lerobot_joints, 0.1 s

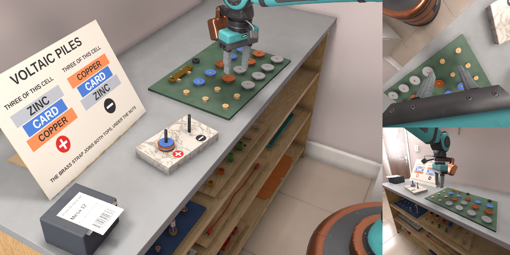R joints -14 -1 107 1 74 22, 618 140 123, -1 1 -100, 14 99 1, 55. Camera -182 1039 775, 60 -54 -59, -67 -75 1
{"j1.pos": -13.9, "j2.pos": -1.2, "j3.pos": 107.1, "j4.pos": 0.6, "j5.pos": 74.1, "j6.pos": 21.9, "grip.pos": 50}

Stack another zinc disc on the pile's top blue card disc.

{"j1.pos": -6.9, "j2.pos": -0.4, "j3.pos": 109.4, "j4.pos": -0.1, "j5.pos": 71.1, "j6.pos": 15.0, "grip.pos": 50}
